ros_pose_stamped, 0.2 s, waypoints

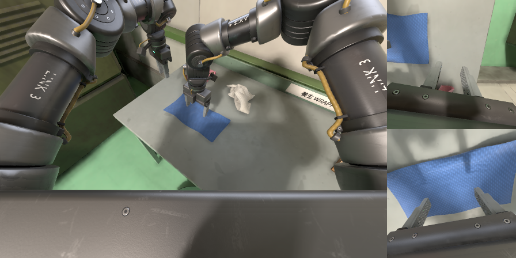R 521 -13 52, 0 0 -100, -63 -78 0, 92. L 683 144 127, 0 0 -100, 77 64 0, 40. Base. Head 0 58. Camera 119 0 514, 53 0 -85, 0 -100 0
right_pose: {position: {x: 0.5208, y: -0.0133, z: 0.0519}, orientation: {x: -0.942, y: 0.335, z: 0.002, w: 0.000}}
right_gripper: {position: 0.0917}
left_pose: {position: {x: 0.6834, y: 0.1438, z: 0.1267}, orientation: {x: -0.423, y: -0.906, z: 0.001, w: 0.000}}
left_gripper: {position: 0.0400}
base: {forward: 0.0000, left: 0.0000, turn_left: 0.000}
head: {pan: 0.001, tilt: 1.012}

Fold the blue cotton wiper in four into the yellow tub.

right_pose: {position: {x: 0.5184, y: -0.0104, z: 0.0335}, orientation: {x: -0.941, y: 0.339, z: 0.002, w: 0.000}}
right_gripper: {position: 0.0957}
left_pose: {position: {x: 0.6834, y: 0.1439, z: 0.1266}, orientation: {x: -0.423, y: -0.906, z: 0.001, w: 0.001}}
base: {forward: 0.0003, left: 0.0000, turn_left: 0.000}
